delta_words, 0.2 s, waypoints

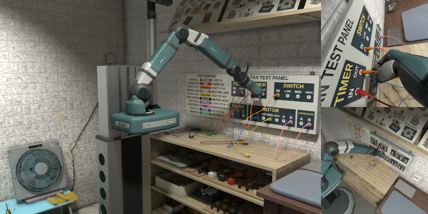R 553 157 1625, 46 44 77, 53 55 -64, 0, tips 13 43 123, 17 50 125, 7 43 67. Base. Camera 457, 0 14 99, 100 1 0

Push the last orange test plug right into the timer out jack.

R right 6 up 3 away 4 tipaway 0t504515493i503483492m500500497 B500500500
